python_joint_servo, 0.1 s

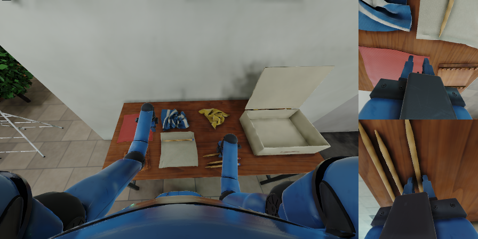R joints 17 -1 95 0 -93 -114, 415 -317 16, 1 0 -100, 99 12 1, 25. L joints -5 28 70 0 -98 -85, 602 169 102, 0 0 -100, -100 0 0, 27. Torso joints 756. Base. Camera 104 -3 874, 60 -2 -80, -4 -100 0
right.servo_j([0.295, -0.022, 1.653, 0.003, -1.626, -1.986])
right.gripper.move(0.025)
left.servo_j([-0.087, 0.488, 1.224, 0.004, -1.706, -1.486])
left.gripper.move(0.027)
torso.move(0.756)
base.move(0.000, 0.000, 0.000)

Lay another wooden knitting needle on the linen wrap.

right.gripper.move(0.008)
